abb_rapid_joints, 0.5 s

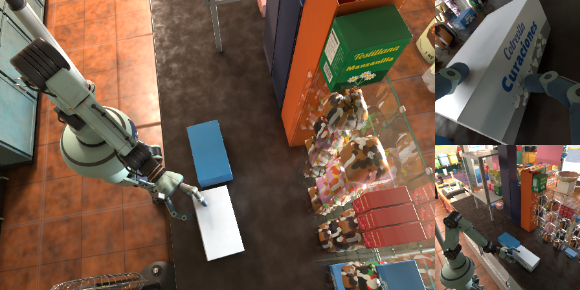R joints 48 11 133 0 -34 153, 381 -431 1159, 60 -70 -38, -60 -8 -80, 69, tips 0 -53 146, 25 14 145, -39 25 147. Torso joints 321. Camera 516 -620 2121, -3 37 -93, 98 -15 -10
MoveAbsJ [48.2,11.1,132.8,-0.4,-33.9,153.0], vmax, fine, tool0;
g_MoveTo 69.2;
Set_thumb [0.0,-52.9,146.4];
Set_index [24.6,14.2,144.6];
Set_middle [-39.4,24.8,147.3];
Set_torso [321.0];

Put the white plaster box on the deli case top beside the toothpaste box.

MoveAbsJ [48.1,7.7,127.2,-0.3,-12.9,153.8], vmax, fine, tool0;
g_MoveTo 59.1;
Set_thumb [0.0,-44.2,146.4];
Set_index [27.3,15.6,145.2];
Set_middle [-33.6,15.3,145.3];
